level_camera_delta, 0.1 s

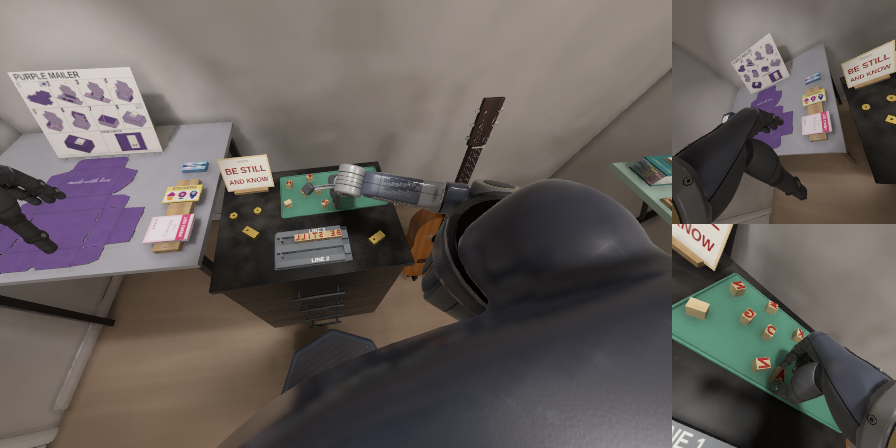R -1 597 481, 0 100 0, -17 0 98, 10, tips 15 29 125, 15 64 126, 6 43 74, -10 40 66, -22 39 59. L -470 306 207, 0 100 0, 51 0 -86, 96, tips 15 12 123, 21 -106 124, 4 -106 125, -13 -107 122, -28 -104 102. Base. Head -31 57. Camera 1447, 0 84 54, 100 0 0

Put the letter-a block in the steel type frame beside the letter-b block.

R500498500500500500490t500506498i500493498m500500497r500500497l501500498 L500500500500500500500 B500500500
